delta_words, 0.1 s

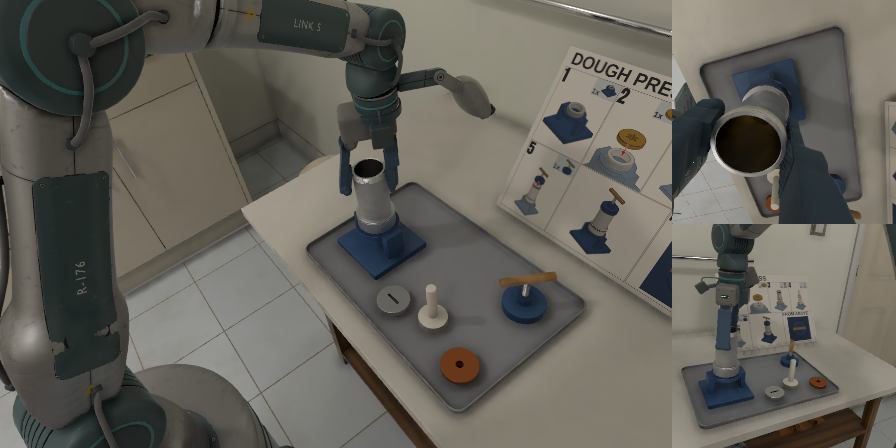R -6 516 607, 0 100 0, 100 0 5, 60. Camera 676, -13 70 70, 98 18 0

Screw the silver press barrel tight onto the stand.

R up 1 away 1 tipnear 1 open 15
